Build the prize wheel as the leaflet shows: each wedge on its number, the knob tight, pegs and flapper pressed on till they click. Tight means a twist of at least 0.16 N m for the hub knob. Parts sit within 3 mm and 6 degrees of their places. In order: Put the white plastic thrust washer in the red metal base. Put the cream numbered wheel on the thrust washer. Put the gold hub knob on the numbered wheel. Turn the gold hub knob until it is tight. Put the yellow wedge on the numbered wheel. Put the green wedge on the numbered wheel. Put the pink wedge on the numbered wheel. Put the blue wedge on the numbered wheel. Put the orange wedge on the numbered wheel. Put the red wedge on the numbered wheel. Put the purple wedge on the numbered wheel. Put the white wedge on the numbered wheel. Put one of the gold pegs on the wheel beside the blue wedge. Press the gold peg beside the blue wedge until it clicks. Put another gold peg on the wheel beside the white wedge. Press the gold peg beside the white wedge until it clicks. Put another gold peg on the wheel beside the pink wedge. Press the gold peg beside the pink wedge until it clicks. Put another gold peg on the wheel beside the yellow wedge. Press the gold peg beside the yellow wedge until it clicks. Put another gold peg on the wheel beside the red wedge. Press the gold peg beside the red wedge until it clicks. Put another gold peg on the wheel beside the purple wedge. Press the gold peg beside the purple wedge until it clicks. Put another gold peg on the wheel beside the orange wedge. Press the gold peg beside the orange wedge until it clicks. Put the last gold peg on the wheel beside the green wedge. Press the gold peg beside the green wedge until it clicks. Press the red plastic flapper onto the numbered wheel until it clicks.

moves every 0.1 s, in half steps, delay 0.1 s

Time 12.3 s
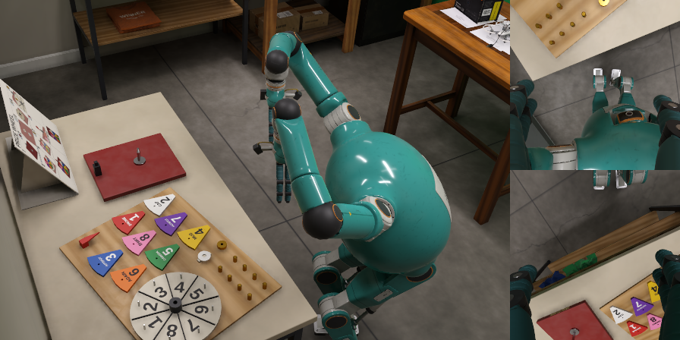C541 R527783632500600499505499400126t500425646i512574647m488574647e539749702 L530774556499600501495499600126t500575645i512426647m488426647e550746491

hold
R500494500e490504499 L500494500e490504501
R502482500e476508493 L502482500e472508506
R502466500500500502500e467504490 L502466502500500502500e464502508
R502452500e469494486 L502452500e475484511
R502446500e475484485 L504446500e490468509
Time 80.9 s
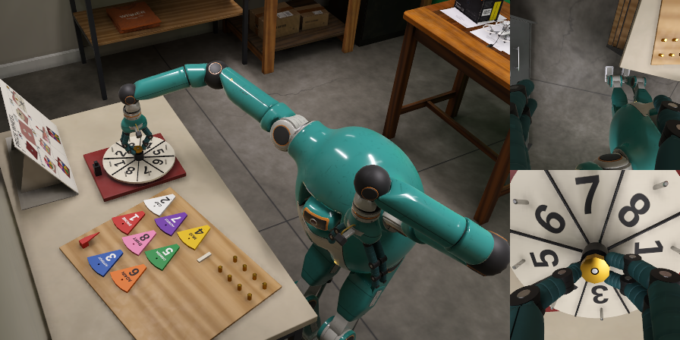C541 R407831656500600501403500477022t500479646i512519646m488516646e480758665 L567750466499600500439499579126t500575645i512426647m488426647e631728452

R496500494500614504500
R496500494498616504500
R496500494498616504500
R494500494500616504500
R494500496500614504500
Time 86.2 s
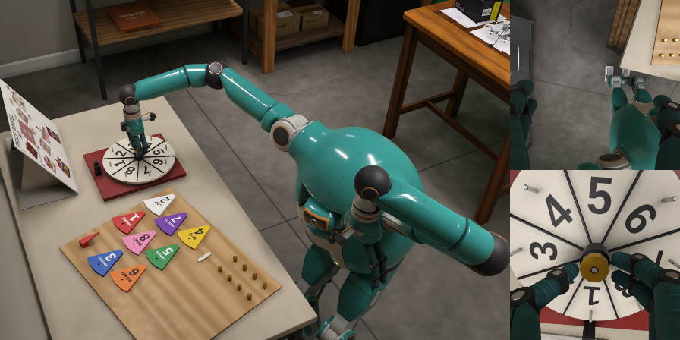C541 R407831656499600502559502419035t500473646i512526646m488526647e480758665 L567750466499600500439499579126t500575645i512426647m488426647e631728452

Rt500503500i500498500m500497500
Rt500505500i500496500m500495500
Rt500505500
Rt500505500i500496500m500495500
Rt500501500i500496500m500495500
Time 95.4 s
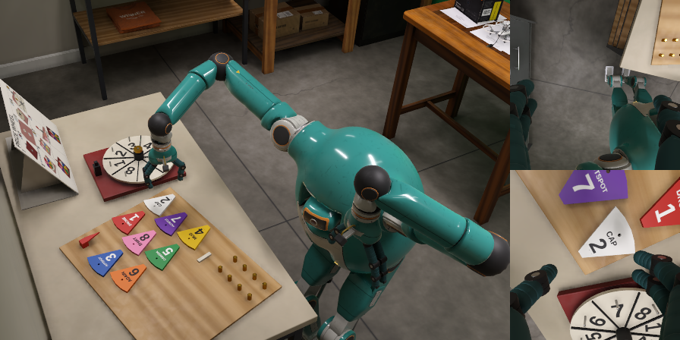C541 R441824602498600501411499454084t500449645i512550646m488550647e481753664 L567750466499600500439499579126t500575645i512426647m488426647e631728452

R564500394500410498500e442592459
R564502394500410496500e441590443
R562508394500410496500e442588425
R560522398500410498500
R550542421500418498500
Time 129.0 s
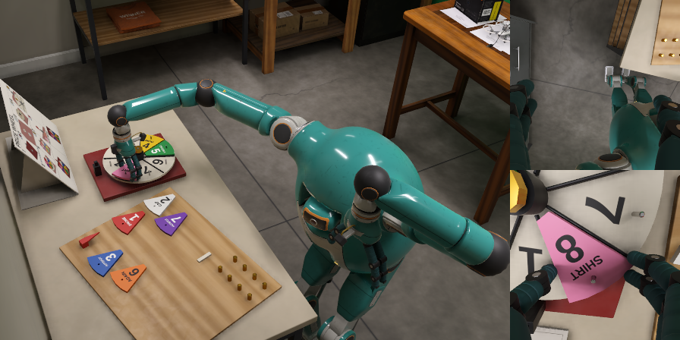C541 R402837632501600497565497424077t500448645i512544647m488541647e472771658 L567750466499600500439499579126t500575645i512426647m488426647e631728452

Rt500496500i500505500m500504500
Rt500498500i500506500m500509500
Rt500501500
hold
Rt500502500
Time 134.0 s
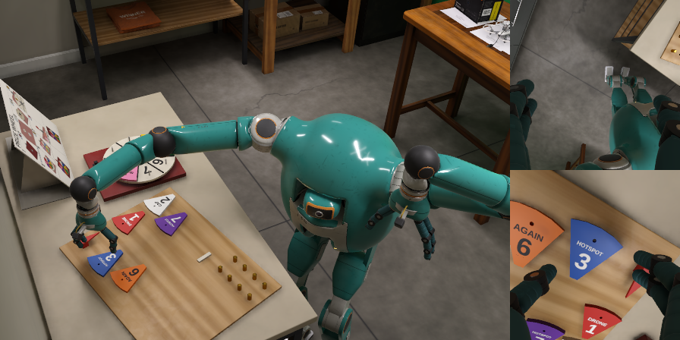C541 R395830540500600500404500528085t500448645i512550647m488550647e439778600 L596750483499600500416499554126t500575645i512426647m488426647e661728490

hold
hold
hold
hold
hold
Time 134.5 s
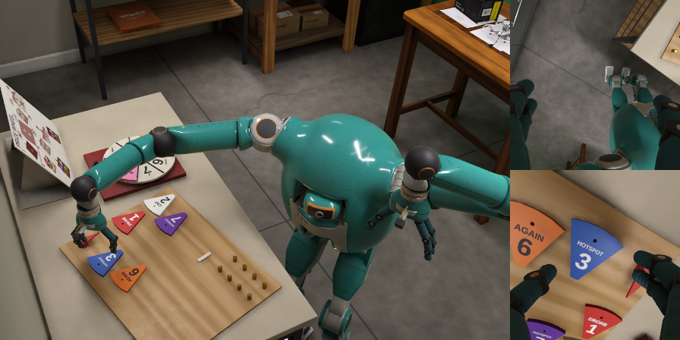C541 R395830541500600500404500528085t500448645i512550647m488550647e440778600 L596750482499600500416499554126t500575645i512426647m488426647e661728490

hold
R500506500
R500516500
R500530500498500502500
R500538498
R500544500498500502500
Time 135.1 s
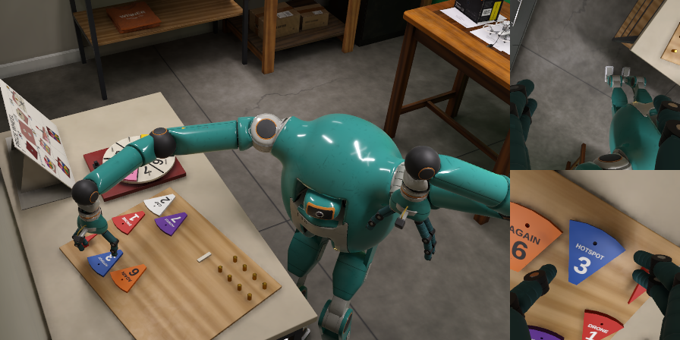C541 R395834540499600499404500528085t500448645i512550647m488550647e440779601 L596750482499600500416499554126t500575645i512426647m488426647e661728490

R500548500498500502500
R500546500
R500542498
R500532500
R500522500
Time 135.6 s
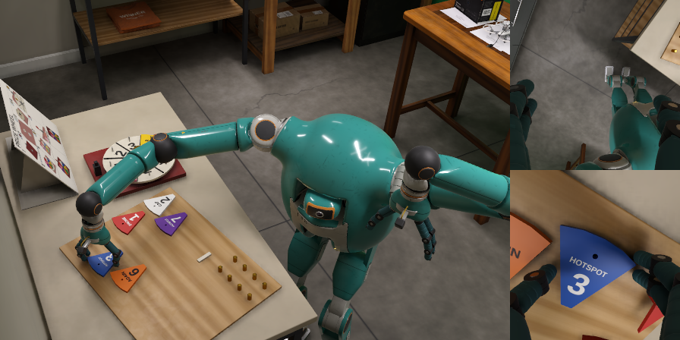C541 R395846540498600498404499528085t500448645i512550647m488550647e440785601 L596750482499600500416499554126t500575645i512426647m488426647e661728490

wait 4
Rt500505500i500496500m500496500
Rt500506500i500495500m500495500
hold
Ri500495500m500494500
Ri500494500
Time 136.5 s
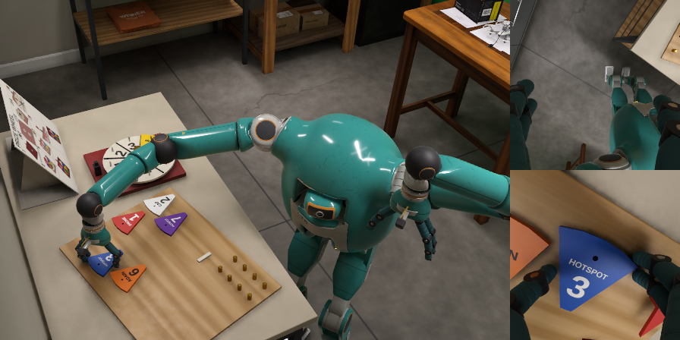C541 R395846540498600498404499528083t500449645i512548646m488549646e440785601 L596750482499600500416499554126t500575645i512426647m488426647e661728490

Rm500494501
Rt500501501m500494501
Ri500494501
Ri500494500
Ri500495500
Ri500495500m500495500
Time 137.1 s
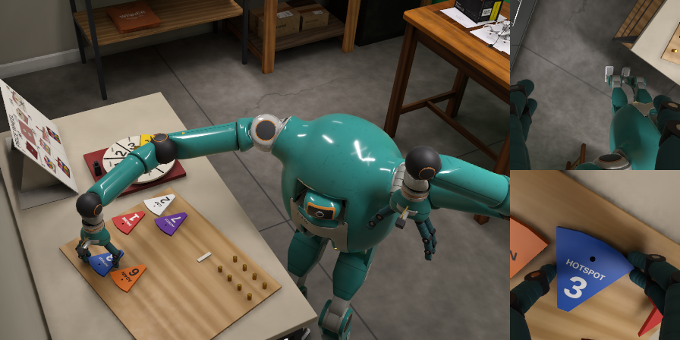C541 R395846540498600498404499528080t500448645i512543646m488547646e440785601 L596750482499600500416499554126t500575645i512426647m488426647e660728490

Ri500495500
Rt500505500i500499500m500498500
Rt500509500i500496500m500497500
Rt500512500i500493500m500494500
Rt500512500i500491499m500493500
Ri500490499m500492500
Rt500511500i500490499m500492500
Rt500512500
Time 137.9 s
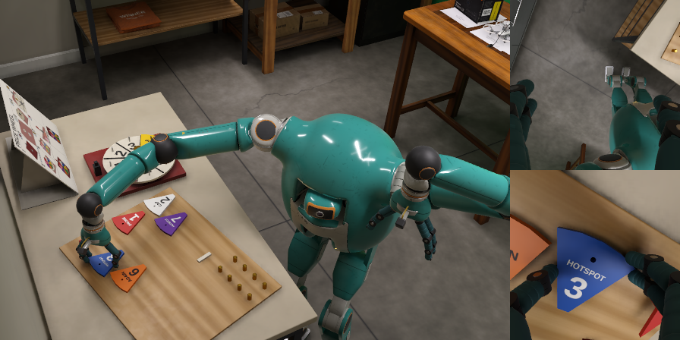C541 R395846540498600498404499528075t500451645i512541646m488545646e440785601 L596750482499600500416499554126t500575645i512426647m488426647e661728490

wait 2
R500500502t500511500i500491500m500493500
R500484502t500510500i500492500m500494500
R498450506500504500500t500509500
R497420516500510502500t500508500
R496414540500518502500m500496500
R496426566500528500500
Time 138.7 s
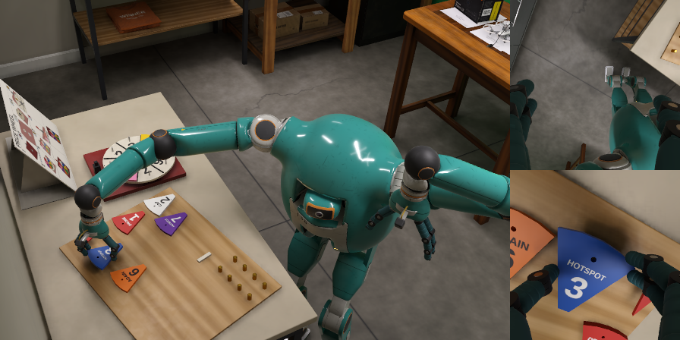C541 R394837542498600498405498531074t500451645i512541647m488544646e439781603 L596750482499600500416499554126t500575645i512426647m488426647e660728490

R493446589500538498500e500454578
R490466601500544498500
R490484609500548500500
R492494611500550500500t500507500
R492498611498550500500
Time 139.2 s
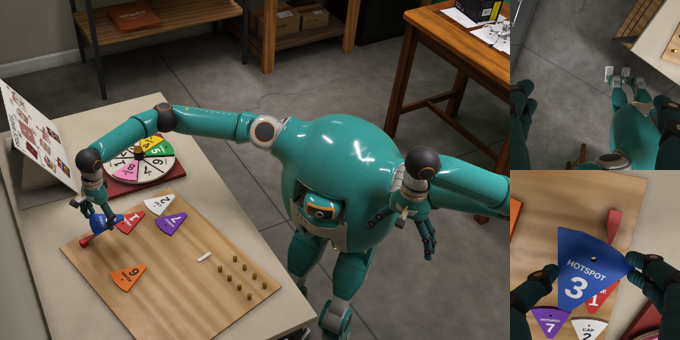C541 R392824568497600499425499566074t500451645i512541647m488544646e442767629 L596750482499600500416499554126t500575645i512426647m488426647e660728490

R490498609498550500500i500492499
R490498609500550498500
R490500611500550498500
R490500611500550500500
R490498611500550500500
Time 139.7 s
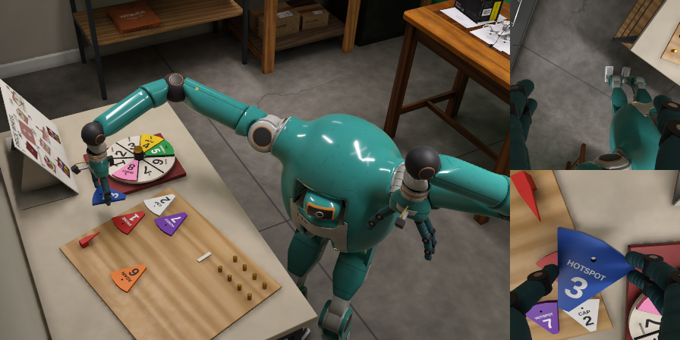C541 R390824595498600499459500591074t500451645i512541646m488544646e449753642 L596750482499600500416499554126t500575645i512426647m488426647e660728490

R492498609500548500500
R492500609500548500500
R490500611500550498500
R490500611500548498500
R492500603500542500500
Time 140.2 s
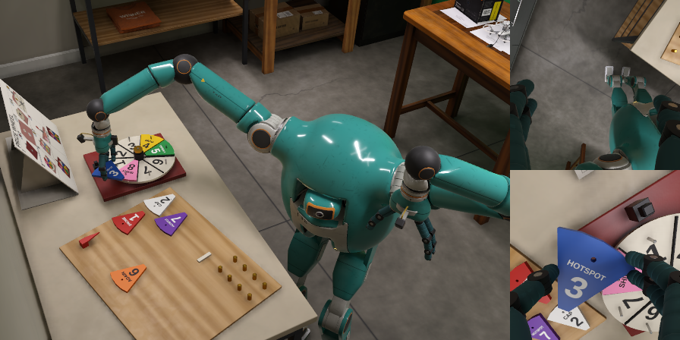C541 R387824625498600499505501600074t500451645i512541646m488544646e456740645 L596750482499600500416499554126t500575645i512426647m488426647e660728490

R493500591500536500500
R496500564500526500500
R496500540502514500500
R499500518502506500500
hold
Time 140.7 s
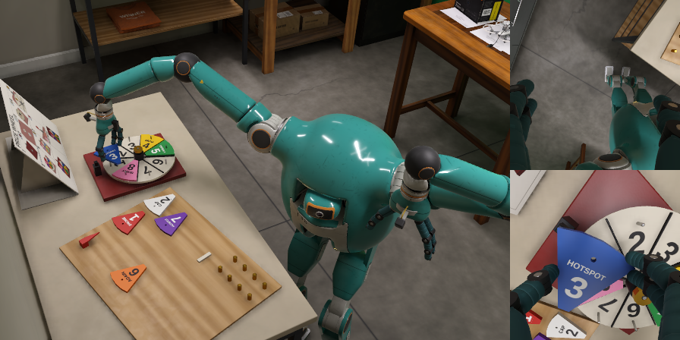C541 R385823645498600499533501594074t500451645i512541646m488544646e457740646 L596750482499600500416499554126t500575645i512426647m488426647e660728490

R500500500
hold
B500500499
B500500489
B500500471
B500500455
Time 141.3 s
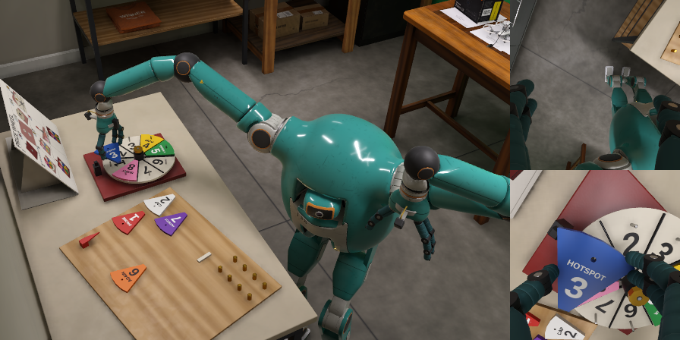C541 R386824648498600500535501594074t500451645i512541646m488544646e458740648 L595750482499600500417499555126t500575645i512426647m488426647e659728489

R500500502498500500500 B501499449
R500500500 B501499454
B500500468
hold
hold
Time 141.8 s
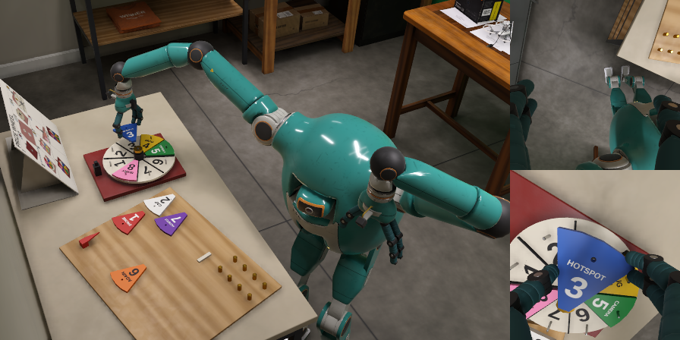C541 R398824679498600499550502587074t500451645i512541646m488544646e468740667 L576750481499600500427499568126t500575645i512426647m488426647e641728478

hold
hold
hold
hold
hold
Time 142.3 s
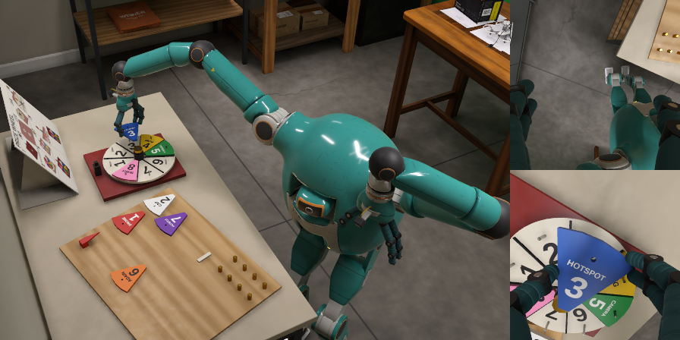C541 R397824678498600499549501587074t500451645i512541646m488544646e468740666 L577750481499600500426499568126t500575645i512426647m488426647e642728478

R500514500
R500530502
R500536502
R500532502
R500520500
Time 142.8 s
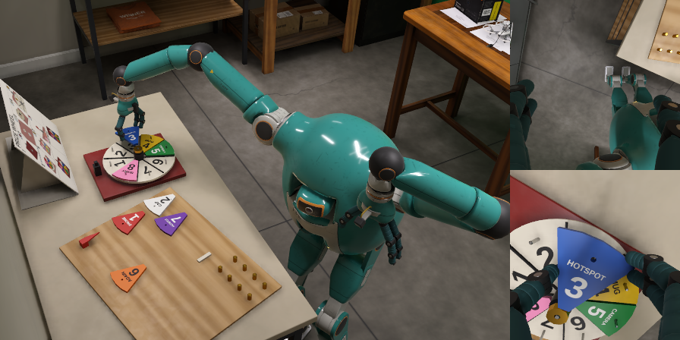C541 R397829678498600499549501587074t500451645i512541646m488544646e467742666 L577750481499600500426499568126t500575645i512426647m488426647e642728478

hold
hold
hold
R498506500502500500500
R496512500502502498500
R498518500502502498500
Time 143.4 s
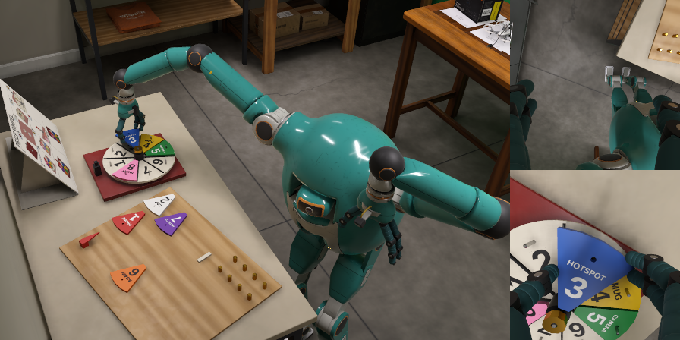C541 R397832678498600500549501587074t500451645i512541646m488544646e466744666 L577750481499600500426499568126t500575645i512426647m488426647e642728478

R498520500
R500518500
R500514500
R500508500
R500504500
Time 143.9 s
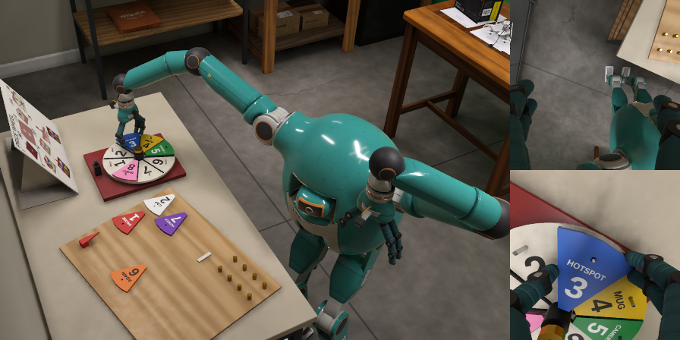C541 R397836678499600501550500587074t500451645i512541646m488544646e465747666 L577750481499600500426499568126t500575645i512426647m488426647e642728478

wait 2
Rt500506500i500494499m500497500
Rt500502500i500498500m500499500
Rt500499500i500501500m500501500
Rt500498500i500502500m500502500
Rt500497500i500503500m500504500
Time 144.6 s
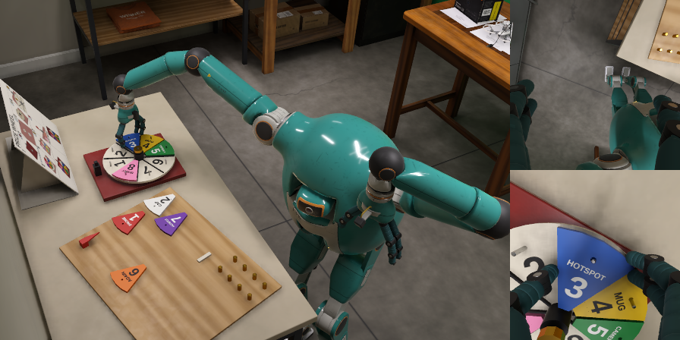C541 R397837678499600501550500587076t500450645i512542646m488545646e464747666 L577750481499600500426499568126t500575645i512426647m488426647e642728478

Rt500496500i500504500m500505500
Rt500498500i500508500m500505500
hold
Rt500501500
hold
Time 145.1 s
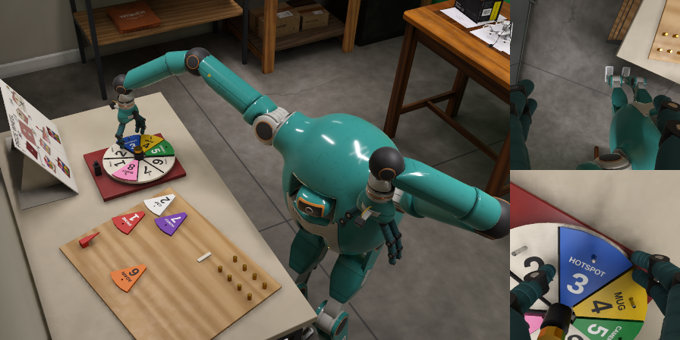C541 R397837678499600501550500587086t500447645i512550646m488550646e464747666 L577750481499600500426499568126t500575645i512426647m488426647e642728478

Rt500501500
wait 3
R500486500
R500472496
R503452480500498498500
R506442458500494498500
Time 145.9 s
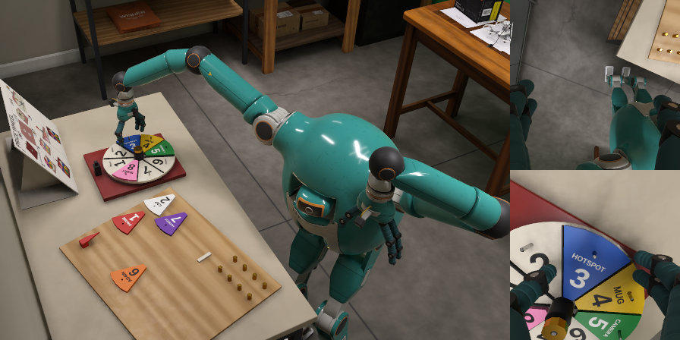C541 R397831677499600501550500587085t500448645i512550646m488551646e466744666 L577750481499600500426499568126t500575645i512426647m488426647e642728478

R510456419500486500500
R512480387500478500500
R513494371500470500500
R513498371500462500500
R515502371500456498500
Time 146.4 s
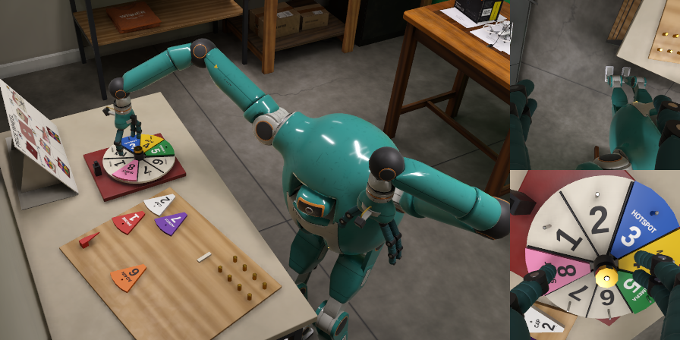C541 R400825651499600501532499595085t500448645i512551646m488551646e468738665 L577750481499600500426499568126t500575645i512426647m488426647e642728478

R515502371500454498500
R515502371498454500500
R515500369498454500500
R515500369500454498500
R513502369500454498500
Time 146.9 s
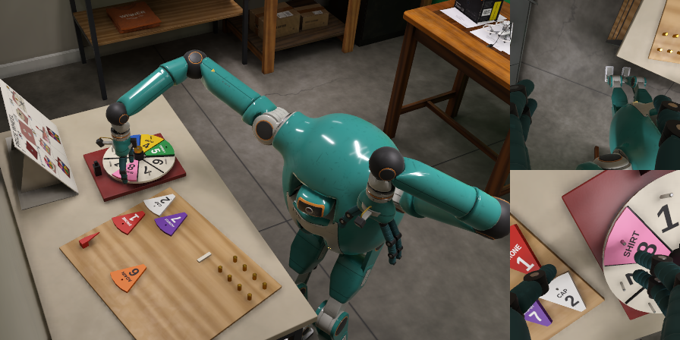C541 R405824613499600501485498599086t500448645i512551646m488551646e459753662 L577750481499600500426499568126t500575645i512426647m488426647e642728478

R513502369498454500500
R515502371500452500500
R515502371500452498500e455570408
R515502369500454498500
R515500369500454500500
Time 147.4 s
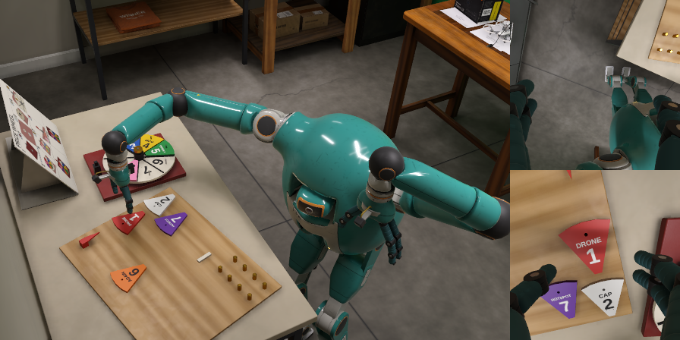C541 R409825578500600501444499583086t500448645i512551646m488551646e446776642 L577750481499600500426499568126t500575645i512426647m488426647e642728478

R517500369500454500500
R515502371500454500500
R515502371498452500500
R515506371498454500500
R515514377500458500500
